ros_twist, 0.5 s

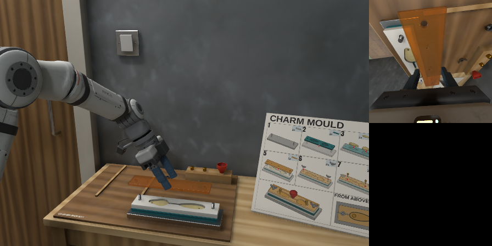R 623 49 96, 28 -42 -86, 88 47 6, 55. Base. Camera 50 -509 498, 72 63 -28, 66 -75 0

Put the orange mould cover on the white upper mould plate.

twist: {linear: {x: -0.054, y: -0.096, z: -0.010}, angular: {x: 0.00, y: 0.00, z: 0.00}}
gripper: {position: 0.046}
cmd_vel: {linear: {x: 0.000, y: 0.000}, angular: {z: 0.000}}
